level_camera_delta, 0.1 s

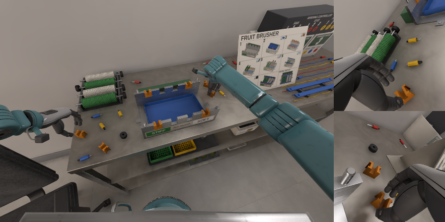R 246 475 516, 0 100 0, 69 0 73, 36, tips 15 21 124, 21 72 125, 4 72 125. L -371 445 263, 0 100 0, -15 0 -99, 36, tips 15 -21 124, 21 -72 125, 4 -72 125. Base. Head 0 52. Camera 1360, 0 78 62, 100 0 0

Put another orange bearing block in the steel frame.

R500516500500500500493t500505500i500496500m500496500 L501508500500500500501t500501500i500500500m500500500
